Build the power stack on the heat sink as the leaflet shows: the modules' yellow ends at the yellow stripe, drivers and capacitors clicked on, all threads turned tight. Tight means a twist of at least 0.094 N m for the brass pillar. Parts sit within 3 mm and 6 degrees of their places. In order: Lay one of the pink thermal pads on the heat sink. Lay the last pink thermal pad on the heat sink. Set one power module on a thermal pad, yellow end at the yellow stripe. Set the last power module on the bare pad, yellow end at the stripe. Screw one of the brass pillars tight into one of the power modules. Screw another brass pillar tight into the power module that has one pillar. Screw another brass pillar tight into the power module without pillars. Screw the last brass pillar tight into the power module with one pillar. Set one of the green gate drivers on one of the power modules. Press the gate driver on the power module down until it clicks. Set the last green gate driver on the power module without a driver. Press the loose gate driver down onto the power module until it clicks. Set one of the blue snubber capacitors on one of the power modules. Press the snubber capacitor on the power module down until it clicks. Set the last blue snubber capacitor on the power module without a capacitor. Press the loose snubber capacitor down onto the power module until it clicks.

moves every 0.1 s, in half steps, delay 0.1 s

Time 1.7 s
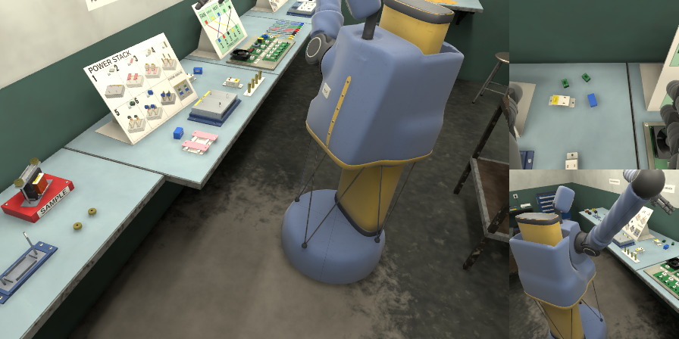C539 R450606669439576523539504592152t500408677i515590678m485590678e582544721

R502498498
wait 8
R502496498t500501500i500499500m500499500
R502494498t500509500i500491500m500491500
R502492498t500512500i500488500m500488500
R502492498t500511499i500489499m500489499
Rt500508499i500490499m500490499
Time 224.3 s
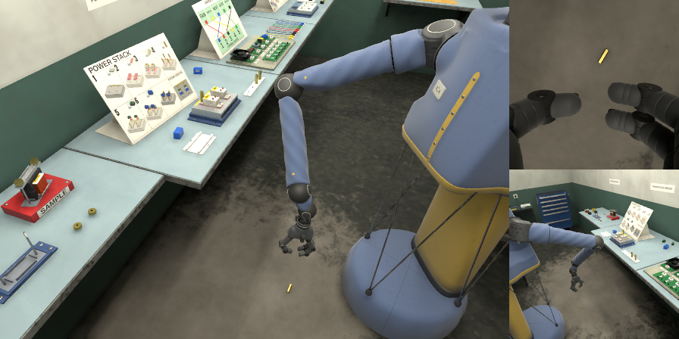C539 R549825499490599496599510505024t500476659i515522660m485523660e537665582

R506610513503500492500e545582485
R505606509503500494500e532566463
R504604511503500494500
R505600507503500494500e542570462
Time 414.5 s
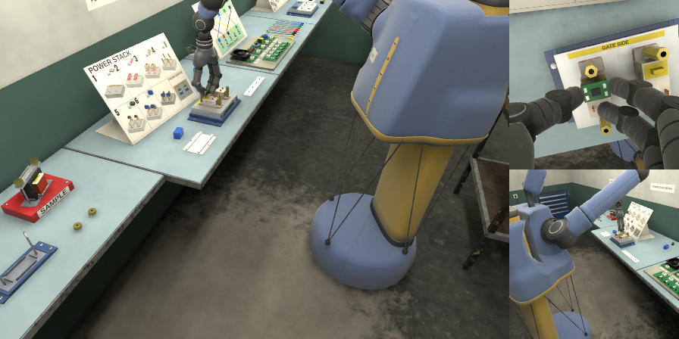C539 R453664573497600505560498580019t500478677i515524679m485515677e509541658

R504506499
R504508501500500502500t500503499m500501500
R502508500t500506498i500493498m500498499
R502508498t500509497i500491497m500496498
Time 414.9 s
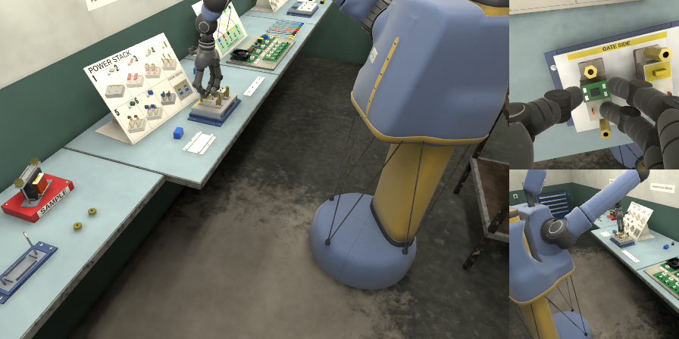C539 R453666573494600505559500580021t500477677i515523678m485517677e509542659

R502508498t500510497i500490497m500495499
Ri500489497
Rm500499500
Rt500507498i500491497m500501500
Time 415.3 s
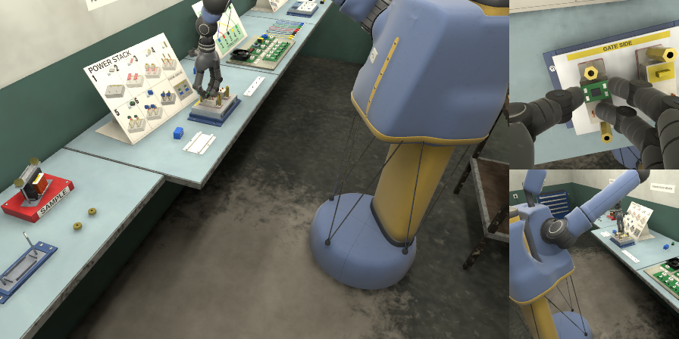C539 R453667573494600505559500580017t500478676i515523678m485512676e509543659

Rt500505499i500492498m500503501
Rt500503499i500495499
Rt500501499i500498499m500501500
R502496498t500500499i500501500
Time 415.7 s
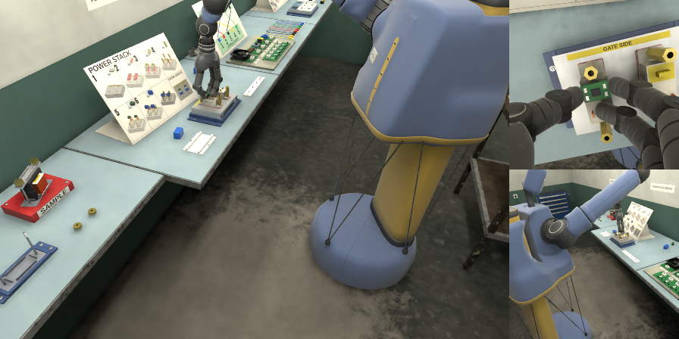C539 R453667573494600504559500580018t500478677i515524678m485512676e509543659

Rt500499500i500502500m500502500
R502494498t500497500i500503500m500504501
R502492498t500496500i500504500m500505501
R502488498t500495500m500512502
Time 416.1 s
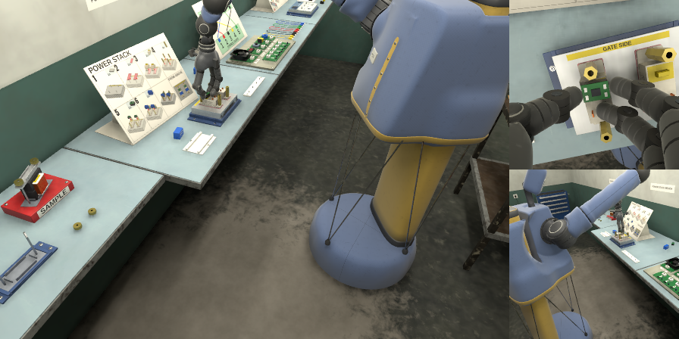C539 R453667573494600505559500580023t500475677i515526678m485514676e509543659

R502480498i500501500m500511502
R502472498m500509501e506486499
R502470500498500498500m500505501e508486501
R503476505
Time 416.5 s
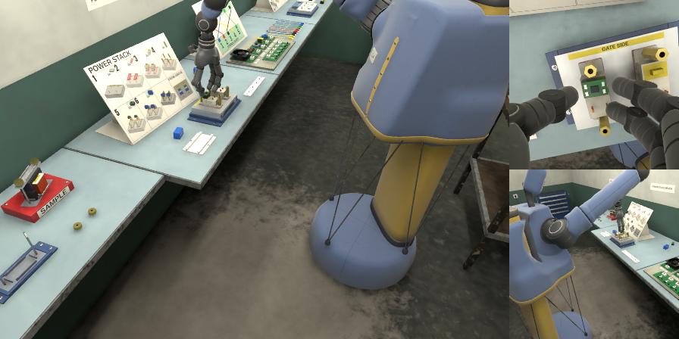C539 R453664573494600504559500580033t500471677i515528679m485525678e510540659

R507486517499500496500
R511494530
R515500533498500498500
R514502527498500498500
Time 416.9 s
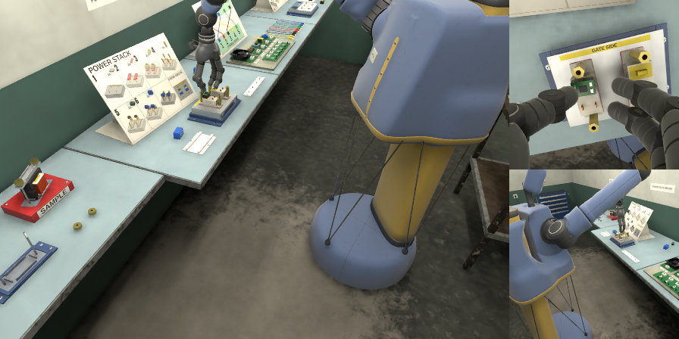C539 R454661578496600503559500580034t500471677i515528679m485527678e512539663

R508500513
hold
R503498496500500500500
hold
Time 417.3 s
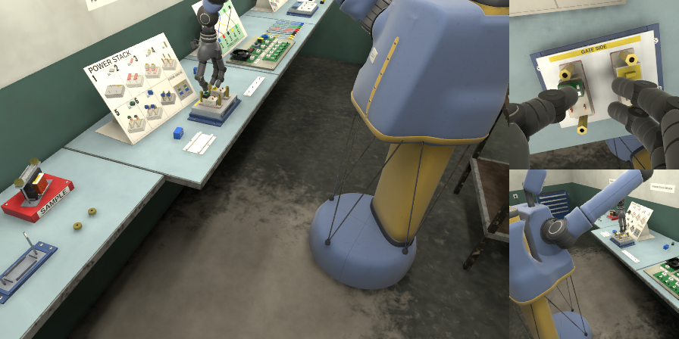C539 R456662581497600502559500580034t500471677i515528679m485527678e513540667

hold
R502502498
R502508498
R502512498
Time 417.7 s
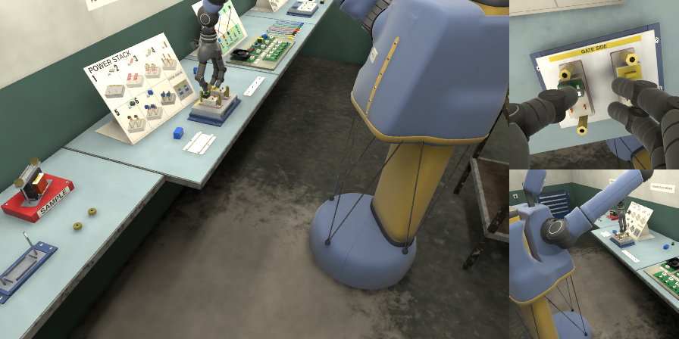C539 R456662581497600502559500580034t500471677i515528679m485527678e513540667

R502512498
R502516500
R502520500
R504524503
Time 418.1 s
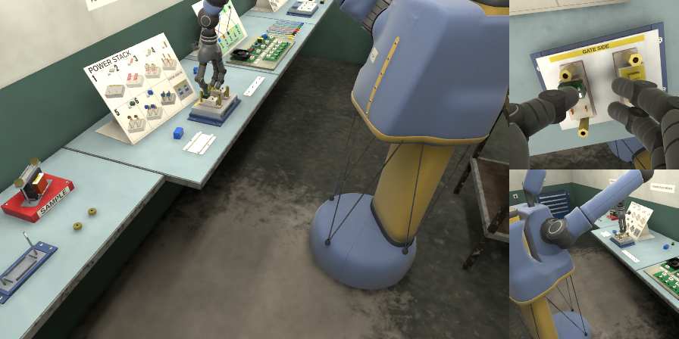C539 R455663580496600501559501580033t500472676i515528679m485527678e512541667

R504528503t500498502
hold
Rt500496503
hold
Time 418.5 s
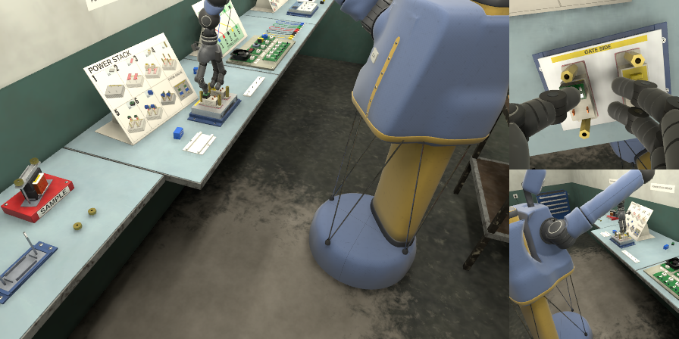C539 R455664580495600500559503580032t500474675i515528679m485527678e512542669

Rt500495504
R506524503t500492504i500501500m500502500
R506506503
R505486507t500491504
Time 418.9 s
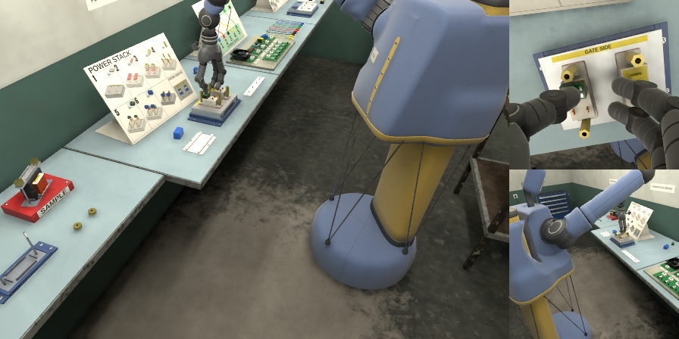C539 R455664580495600499559503580032t500474675i515528679m485527678e513543669

R499466520507502505500t500492503
R494452540504506515500t500497501
R486458575502510525500t500503498e543480572
R476478603499512532500t500504498e552498597
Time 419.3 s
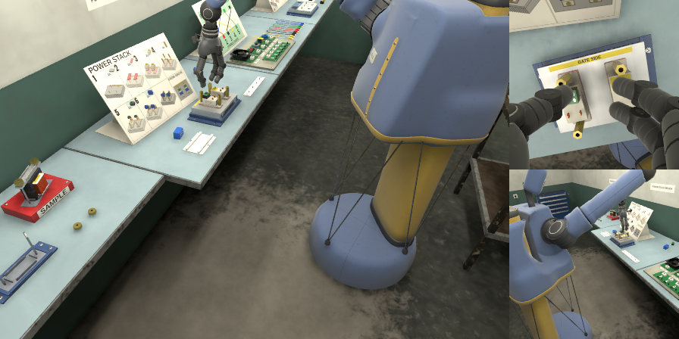C539 R454657587489599502561505579041t500465679i515529679m485529678e516539673

R464496616499514530500e547516601
R457508619501514522500e540528591
R452512614502512514500e531530572
R450514610503512509500e523536562
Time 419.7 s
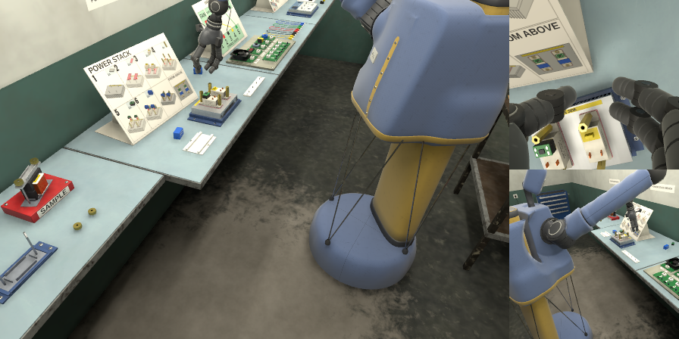C539 R445657611472596503566517573038t500469677i515529679m485529678e526540692

R446514609503514505500e512560563
R446518611503514505500e508562554
R442522610506512503500
R441518604506512501500
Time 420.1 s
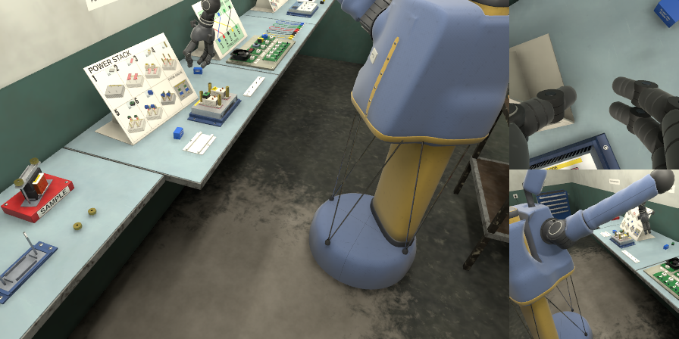C539 R435661632469595507572518567038t500469677i515529679m485529678e530550705

R437520602509512497500
R435524601513514494500e473516480
R432528601518514489500e453512450
R430530596521514485500e439512428
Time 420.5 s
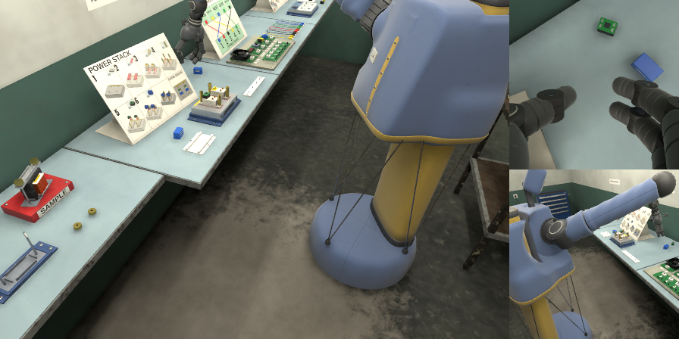C539 R420666657474595516579511561038t500469677i515529679m485529678e528555706

R433538589521514481500e427528414
R439540579523512483500e420538404
R459542552518508489500
R480536525513504496500
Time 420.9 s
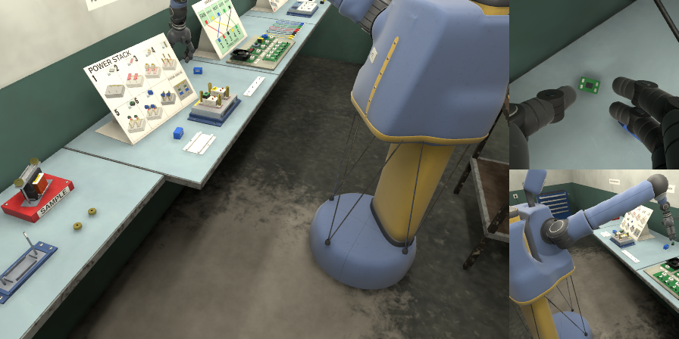C539 R407675676489595530584493554038t500469677i515529679m485529678e515559690

R495520507506502499500
hold
hold
R502496498
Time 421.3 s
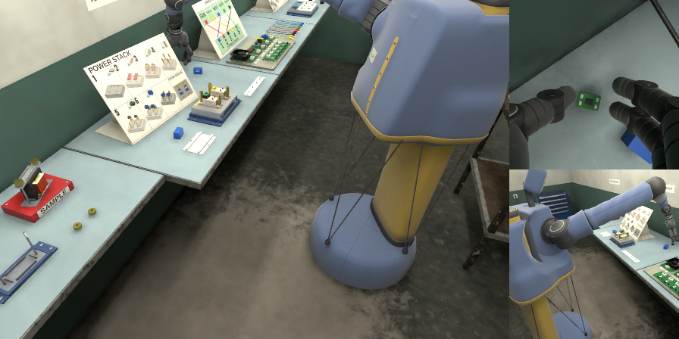C539 R406679679491594534585490552038t500469677i515529679m485529678e511563685

R502498498
R503508496500500502500
R503516494497498504500
R503520496
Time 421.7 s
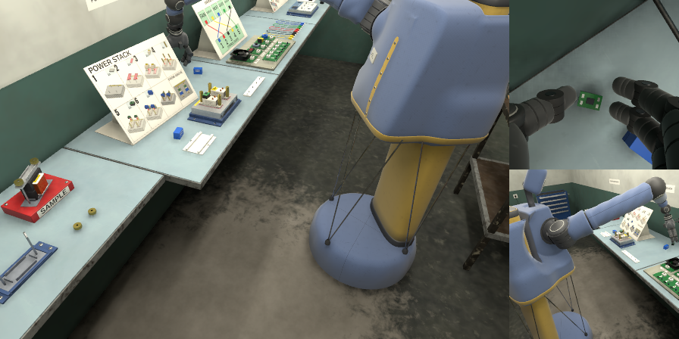C539 R406681678490594534585490552038t500469677i515529679m485529678e511563685

R503518496
R503516496
R503514496
R502508498
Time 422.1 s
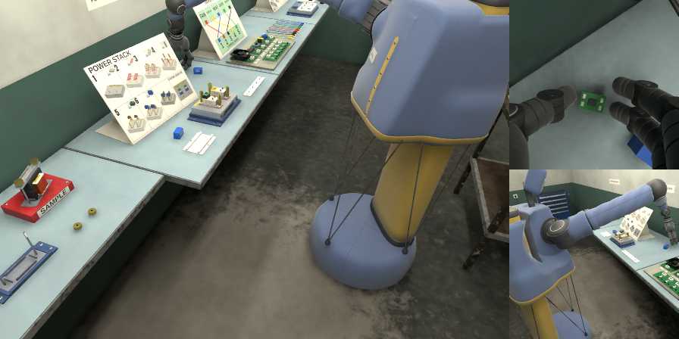C539 R406685678489594533584491553038t500469677i515529679m485529678e511565687

hold
hold
Rt500506500i500494500m500495500
hold
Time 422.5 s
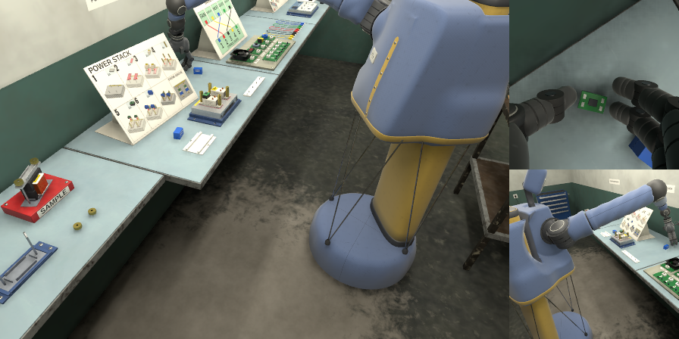C539 R406686678489594533584492553037t500469677i515529679m485529678e511566687

Ri500494500m500495500
Rt500506500i500495500m500495500
Rt500506498i500496498m500496499
Rt500511496i500492497m500492497
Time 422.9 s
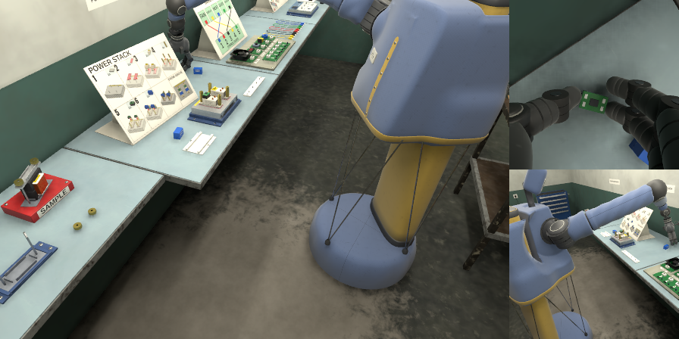C539 R406686678489594533584492553025t500475677i515522679m485523678e511566687

Rt500515494i500489496m500488496
Rt500513495
R503486496500502502500t500511496m500487496
R505466493500504502500m500486496
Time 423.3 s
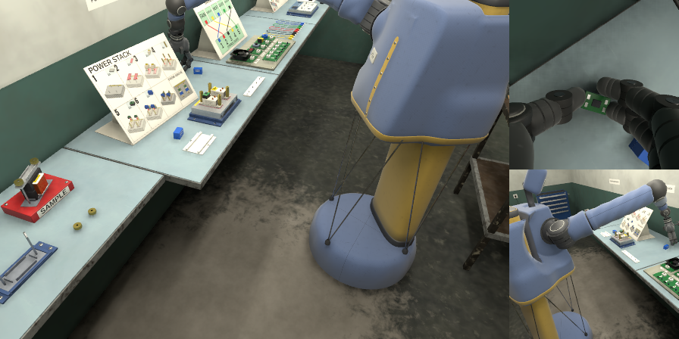C539 R406686678489594533584491553016t500479675i515511675m485524678e510566687

R516444476495516503500t500508497i500500501m500486496
R534428449489536504500t500504499i500504502m500490497
R550426425485556504500t500503500e504478490
R559436410483568503500t500505499e499472480
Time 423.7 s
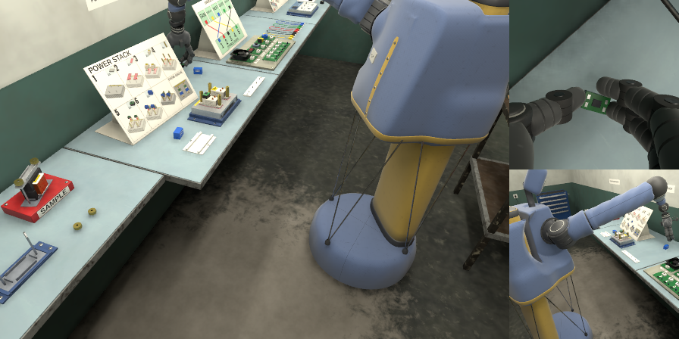C539 R409677673491595530591496542016t500479675i515512675m485524678e513562688

R562448400482576501500t500507498i500501500m500489497e499462469
R565456399484578499500i500499499e500456464
R565460397486580498500t500508497m500489497e500454460
R567464399486580496500i500498500e500460464
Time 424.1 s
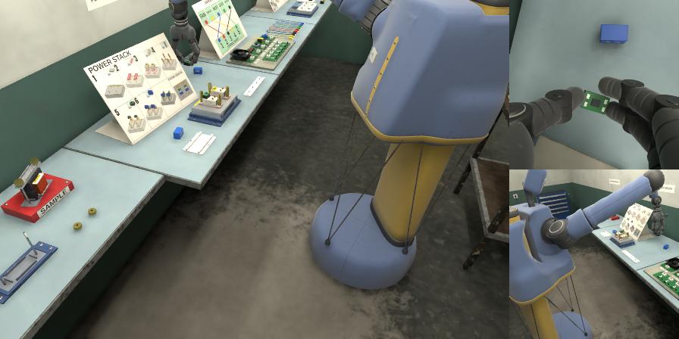C539 R423665650502598519599501485018t500478676i515513676m485524678e514553684

R567468399489580492500i500499501e499474469
R567474399491580491500t500507498e493496483
R565478399494578489500t500506498i500501500m500490497e491498480
R565480399496578487500t500505499i500502500m500491498e491498482
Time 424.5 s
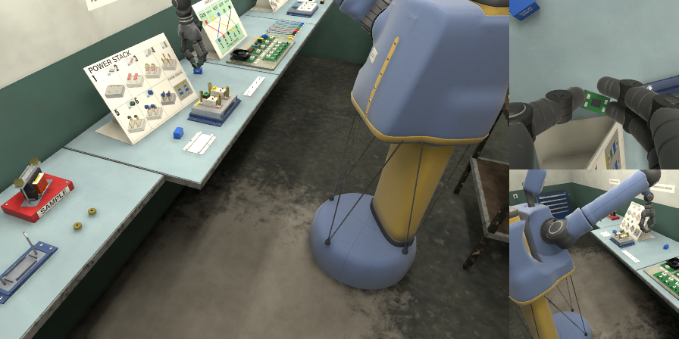C539 R435660632512599509579496439017t500479676i515513676m485524678e515546679

R567484397499580484500t500503499i500503500m500492498e488512488
R567488395499580482500i500503501m500493498e482532497
R565498399501576480500t500503499e483530495
R562508404503572480500t500504499m500492498e488510486
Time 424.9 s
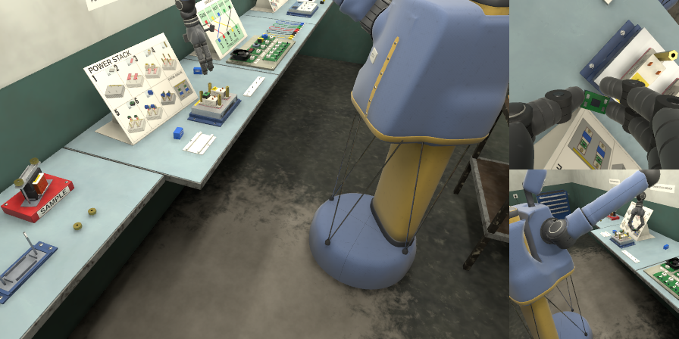C539 R450657608525597496528489404020t500478676i515515677m485524678e514547677

R551518423503558482500t500505499i500499500m500491498e490504484
R534530453502536488500m500491497e489518494
R518528478499518494500m500492498
R507516493t500504499i500501500m500494498
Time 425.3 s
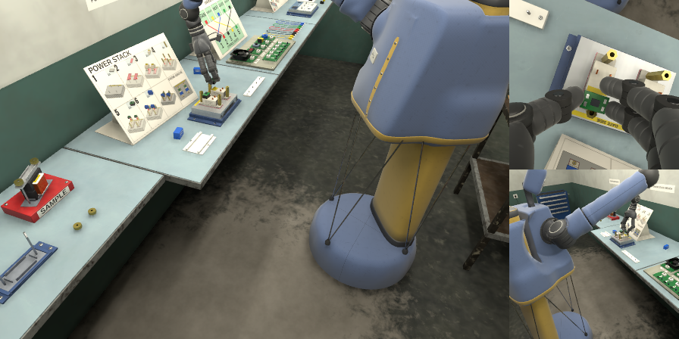C539 R458660595531594490494491401019t500477677i515515677m485523679e512548675

Rt500502499i500502500m500495498
hold
R503496496t500502499i500502501m500496499
Rt500503499m500495499
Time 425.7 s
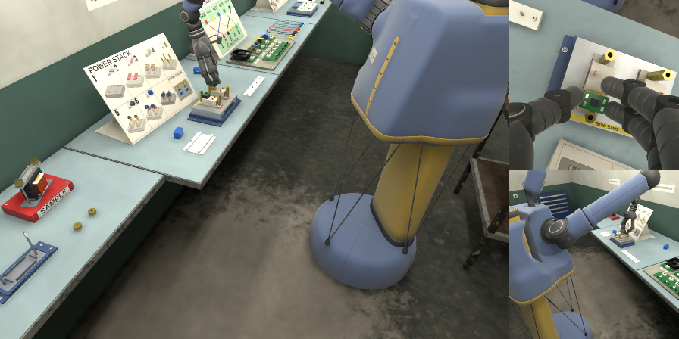C539 R459663595532594488491490401021t500476677i515517677m485523678e512550676

Rt500504499i500500501m500494499
R503502496502500498500i500499500
R503506494503500496500
R503510494t500503499i500500499m500495498
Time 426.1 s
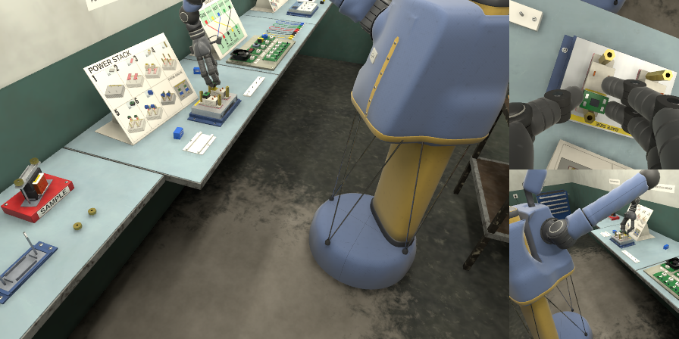C539 R459663594533594488491491401021t500477677i515517678m485523679e512550676

R503510496502500500500
R504508499i500501500
R504508499
R502506498
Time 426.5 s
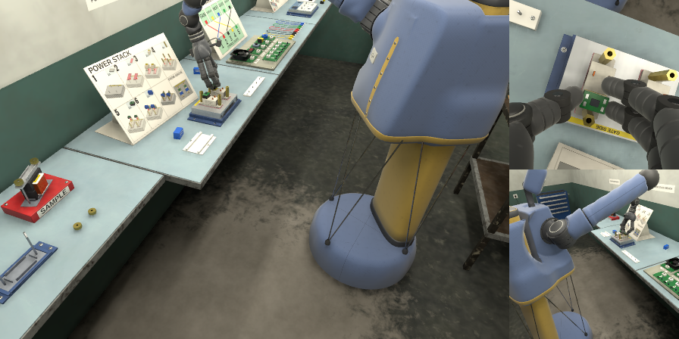C539 R459666594533594489491492401021t500477677i515517677m485523678e510551674

Rt500504499m500494499
R502498498i500499500
hold
Rt500503499
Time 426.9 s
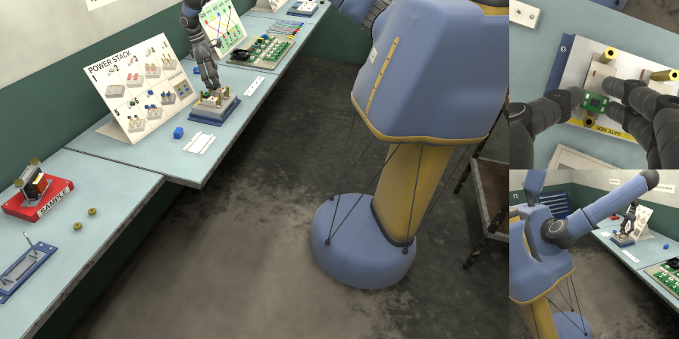C539 R459667594533594489491492401021t500477677i515517677m485523679e510552674

Rt500501499i500501500m500497499
R502496498t500499500i500501500m500501500
Rt500498500i500502500m500502500
R502494498t500497500i500504500m500503500
R502492498t500496500i500505500m500504500
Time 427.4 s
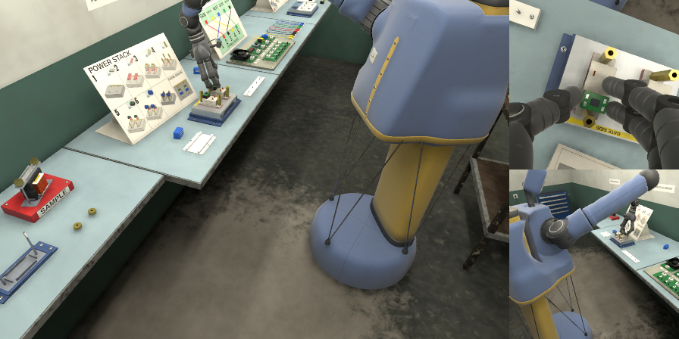C539 R459666594533594489491492401023t500475677i515518677m485525679e510552675

R502490498t500496500i500508501
R502484498500500502500m500502500
R502478498501500506500
R503474496500500510500i500502500m500499499
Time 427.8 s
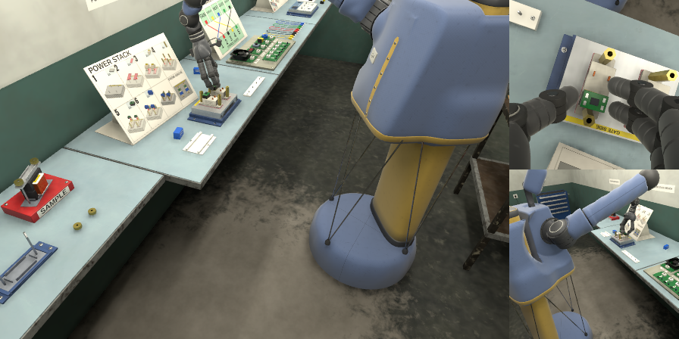C539 R459665594533594489491492401033t500471677i515525678m485528679e511551675

R505476495500500514500
R500482488499500516500i500501500
R494488475499502516500
R491498466500502512500e496498489
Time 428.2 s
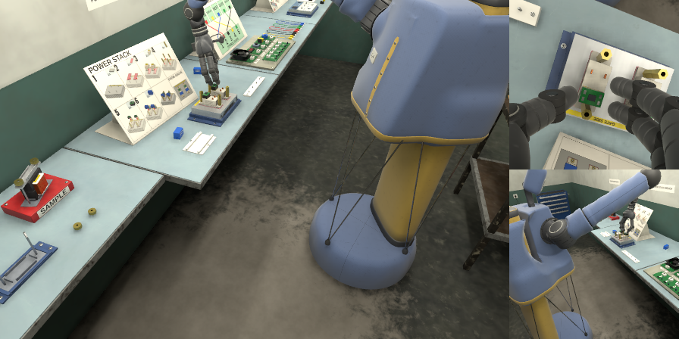C539 R459661593524596489491491401034t500471677i515527678m485527678e514548679

R493504467500500510500
R496502477
hold
hold
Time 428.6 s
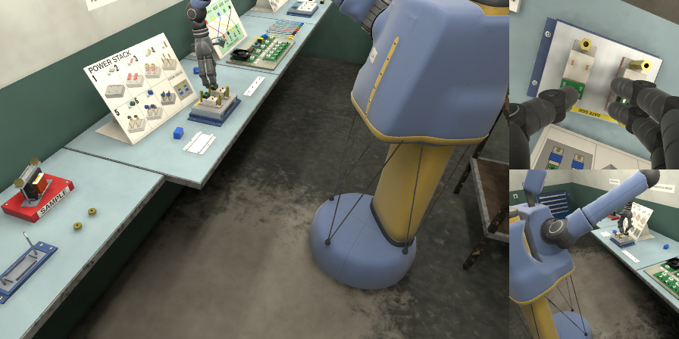C539 R457661587517598489492491401034t500471677i515527678m485527678e513548676

hold
hold
R503502496
R503508496
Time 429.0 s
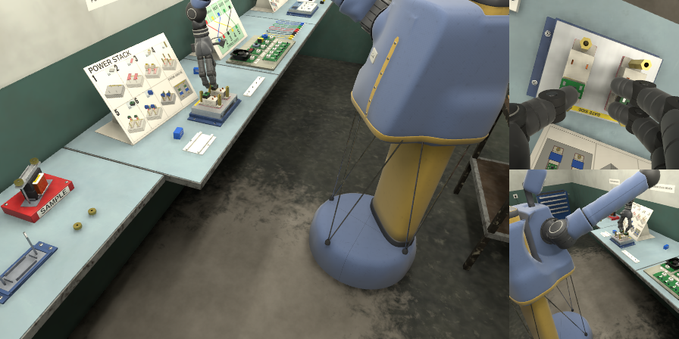C539 R456661587517598489492490401034t500471677i515527678m485527678e513548677

R502510498
R502510498
R502516498
R502520498
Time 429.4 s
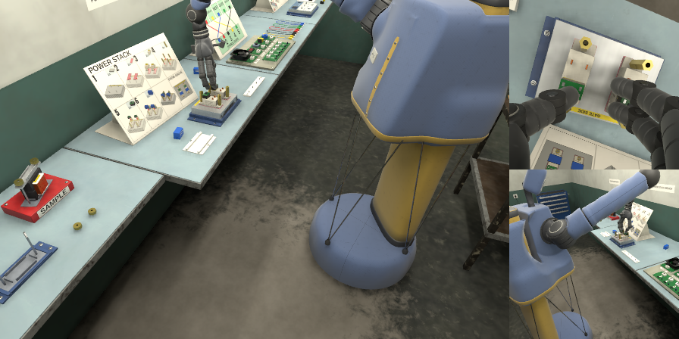C539 R456662587517598490491491401033t500472676i515527678m485527678e513548676

R503526496
R503530496
Rt500497502
R503528496
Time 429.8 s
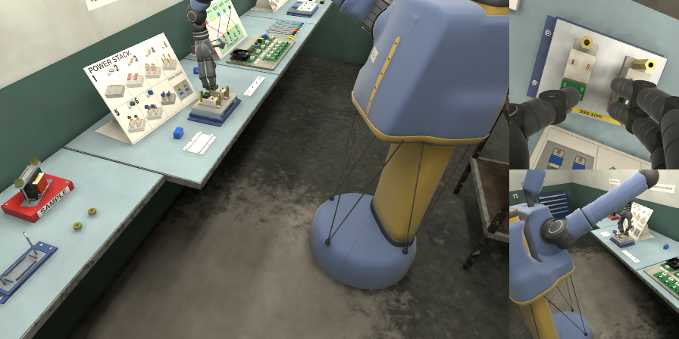C539 R456663587517598491491493401032t500473675i515527678m485527678e512549675

Rt500496503
Rt500495504
R500498498500500500500t500493504i500502500m500502500
R502494498496500501500t500485504i500508500m500508500
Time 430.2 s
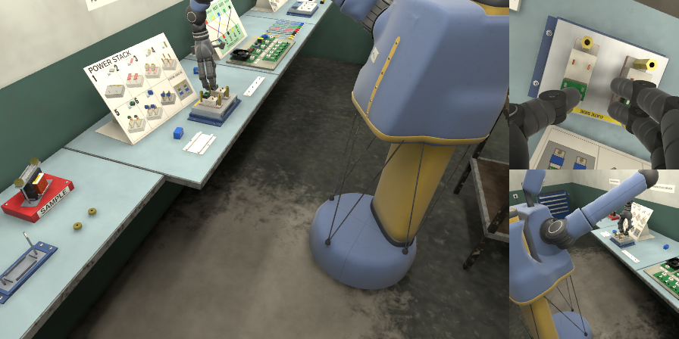C539 R456663588517598492491494401031t500473674i515527678m485527678e511549674

R505488495491498503500t500484503
R505474493491488507500t500491500
R499460480492470513500t500497499
R490462462493450519500t500503498e507466479
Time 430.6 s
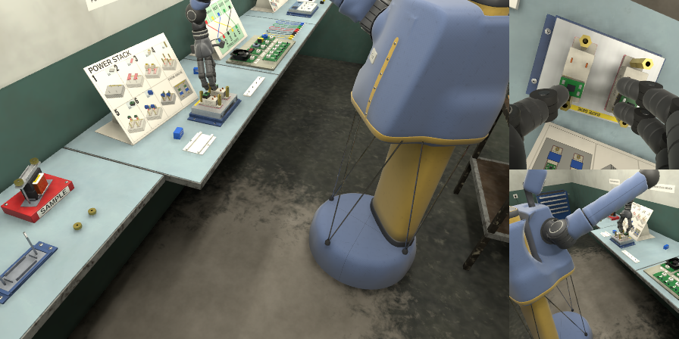C539 R456661587516598491494491401053t500459678i515534678m485534678e513548676

R483476451494432525500t500504499e502464464
R478492444498420528500e497468455
R478500444500416526500e494474450
R476504444503414523500t500501500e493476442
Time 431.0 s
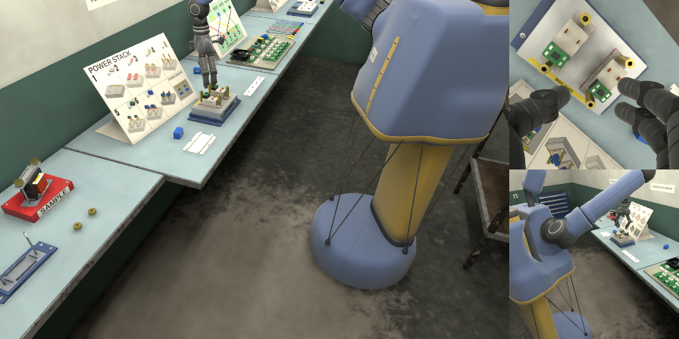C539 R452656578504600492540491409050t500462677i515535678m485535678e514540669

R476504444505416521500e493478440
R476508444507414519500e490482436
R479508442507414517500e480504444
R477510442510414516500e479510442
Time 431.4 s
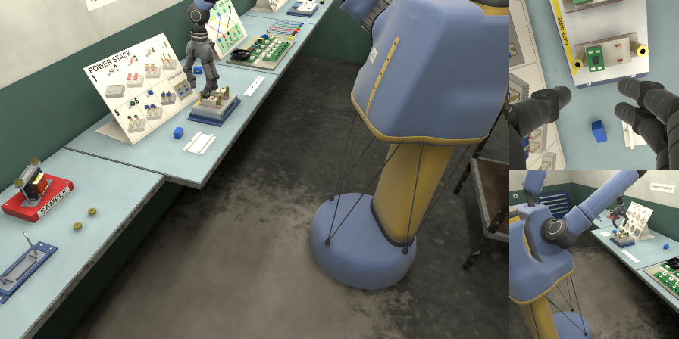C539 R446658566494600494586502449049t500463677i515535678m485535678e513534656

R477514442512414514500
R477514442516414515500e480510434
R479514442518414515500e480514436
R476518444518414513500e482514434
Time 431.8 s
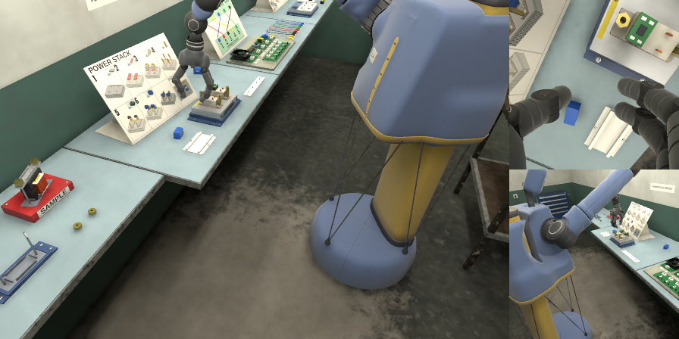C539 R441661555487599497599513510049t500463677i515535678m485535678e509535643

R476518444520414513500e482518432
R476520444522416512500e486516425
R479524442527418510500e482526422
R478528444529420509500e485526417
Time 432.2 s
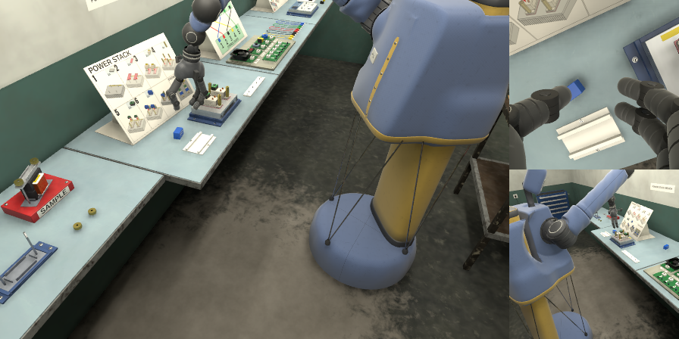C539 R435665543479598501572515567049t500463677i515535678m485535678e506537628

R480534446529422509500e480540424
R484538457523440508500e483538439
R490540472515462504500e486534457
R498528486508482503500
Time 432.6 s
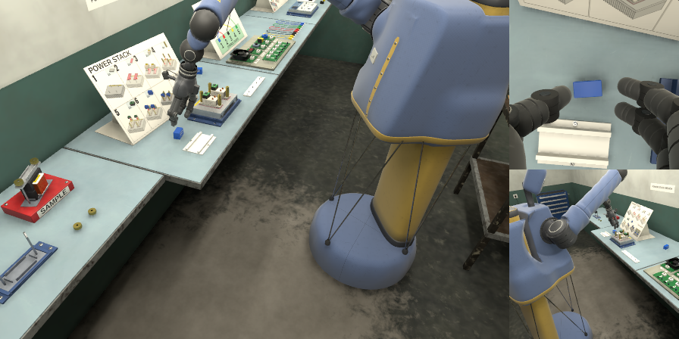C539 R430673533472596508528500596049t500463677i515535678m485535678e503543613

R501512496
hold
R502498500500500500500
hold
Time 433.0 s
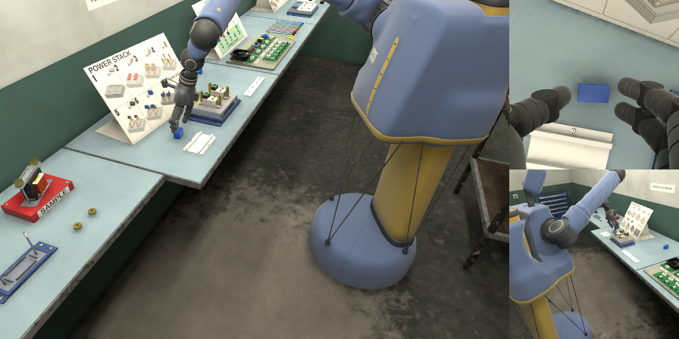C539 R430677531470595509520497598049t500463677i515535678m485535678e502545610

hold
R502504498
R500516500498500502500
R500526500
R500528500498498502500
